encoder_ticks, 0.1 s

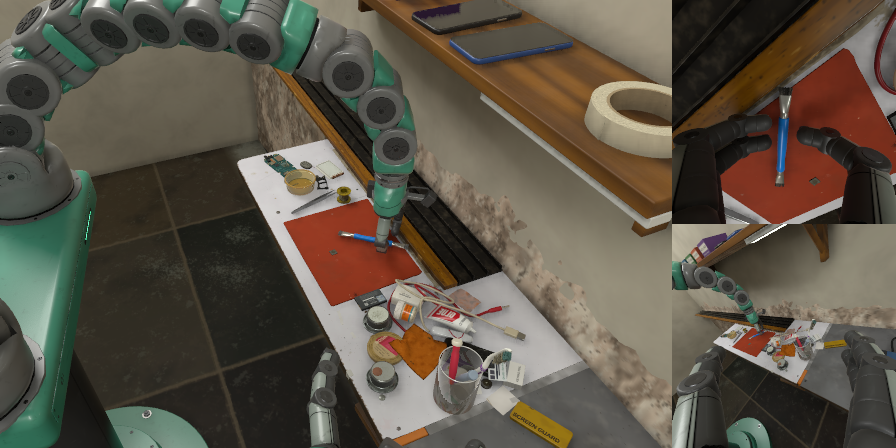R joints 37 11 24 21 27 29 -12, 542 -476 302, 59 75 -30, 69 -66 -28, 126, tips 0 -75 146, 12 74 147, -12 74 147. L joints 11 19 -21 14 24 21 74, 703 40 16, 0 0 -100, -50 -87 0, 24, tips 0 21 130, 12 -20 131, -12 -20 131. Camera 432 -730 761, 16 74 -65, 98 -22 0
2474,2177,2321,2282,2360,2376,1912,126,0,-75,146,12,74,147,-12,74,147,2175,2263,1813,2202,2320,2291,2895,24,0,21,130,12,-20,131,-12,-20,131

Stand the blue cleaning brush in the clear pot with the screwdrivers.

2473,2177,2321,2282,2360,2376,1912,126,0,-75,146,12,74,147,-12,74,147,2174,2266,1812,2205,2319,2285,2895,25,0,21,130,12,-20,131,-12,-20,131
